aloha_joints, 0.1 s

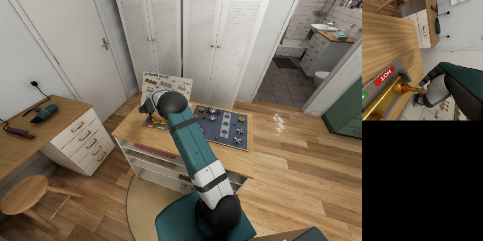R joints -9 52 80 1 -56, 767 91 105, 44 -44 -78, 64 77 -8, 13, tips 15 27 124, 15 66 125, 6 44 74. Torso joints 659. Base. Head -21 46. Camera -10 144 774, 66 -25 -71, -37 -93 -1
[-0.153, 0.902, 1.403, 0.016, -0.980, 0.14, 0.015, 0.027, 0.124, 0.015, 0.066, 0.125, 0.006, 0.044, 0.074, 0.659, 0.000, 0.000, 0.000, -0.374, 0.805]

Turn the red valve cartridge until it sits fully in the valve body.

[-0.153, 0.902, 1.404, 0.016, -0.979, 0.09, 0.015, 0.032, 0.124, 0.015, 0.061, 0.125, 0.006, 0.043, 0.074, 0.659, 0.000, 0.000, 0.000, -0.375, 0.805]
